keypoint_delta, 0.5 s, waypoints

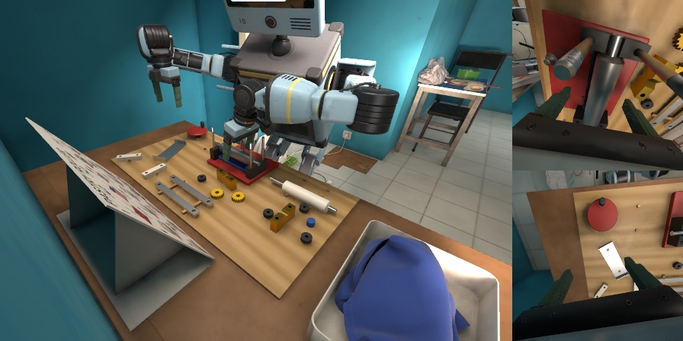R -318 289 890, 0 100 0, 84 0 -54, 94. L -54 394 703, -19 97 17, -66 0 -75, 94. Base. Camera 470, 1 55 83, 100 -2 0

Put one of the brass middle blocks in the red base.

R514484480506500508502499501 L500419499499501500499501500 B500500500
